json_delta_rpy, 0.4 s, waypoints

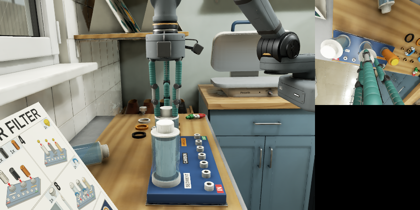R 571 272 1025, 1 0 -100, 86 -51 0, 38. Base. Camera 540 948 1207, 8 -97 -24, -100 -7 -3

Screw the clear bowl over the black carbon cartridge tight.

{"arm": {"position": {"x": -0.4, "y": 1.4, "z": 0.1}, "rotation": {"roll": -0.1, "pitch": 0.5, "yaw": -50.8}, "grip": 0.21}}
